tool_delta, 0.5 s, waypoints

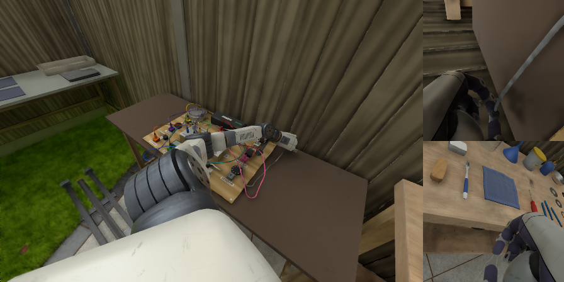R 487 357 -403, 0 100 0, 94 0 35, 6, tips 18 32 106, 18 62 108, 7 44 74, -10 40 66, -22 39 59. L 401 588 619, 46 66 60, -80 0 60, 0, tips 18 -36 105, 21 -58 108, 6 -44 63, -10 -41 56, -22 -42 51. Base. Head 69 42. Camera 1421, 0 67 74, 100 0 0

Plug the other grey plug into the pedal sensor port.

R500500500500500500501t500500500i500500500m500500500r500500500l500500500 L495502491500504498499t501488493i500514491m500499499r500498500l500500499 B500499500
